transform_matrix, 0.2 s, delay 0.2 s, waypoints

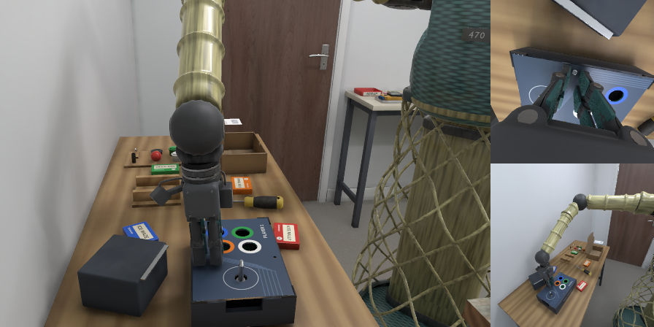R 818 -232 83, -5 5 -100, -76 -65 0, 18. Base. Camera 1232 181 495, -72 -58 -38, -64 77 3
matrix: 0.645 -0.763 -0.046 0.818 -0.761 -0.647 0.050 -0.232 -0.068 0.003 -0.998 0.083; gripper: 0.018
base: 0.000 0.000 0.000

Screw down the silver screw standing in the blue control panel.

matrix: 0.997 -0.016 -0.080 0.812 -0.016 -1.000 -0.003 -0.244 -0.079 0.004 -0.997 0.082
base: 0.000 0.000 0.001
